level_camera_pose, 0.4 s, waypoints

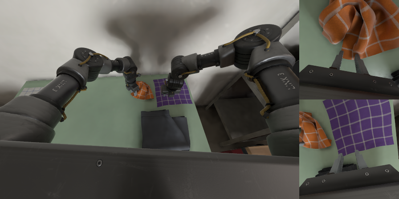R 124 593 411, -2 97 26, 100 0 6, 36. L -128 692 497, 1 100 0, 65 -1 -76, 36. Base. Head 3 58. Camera 1514, 0 85 53, 100 0 0
R531648353498597526600500506036 L468673374501600500565499424036 B500500500 E500500

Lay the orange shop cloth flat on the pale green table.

L468675374 E499500
